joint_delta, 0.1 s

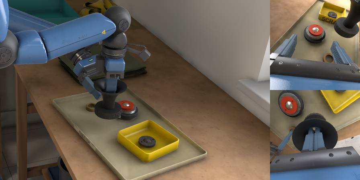R joints -7 3 100 0 -103 -160, 451 -172 121, 0 0 -100, -22 -98 0, 5. L joints -15 4 66 71 -46 88, 504 -51 63, 39 -80 -46, -90 -44 0, 94. Torso joints 815. Base. Camera -31 -1185 736, 43 77 -47, 90 -43 11

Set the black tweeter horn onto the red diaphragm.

R476558437500505496508 L500500499500500500500 B500500500
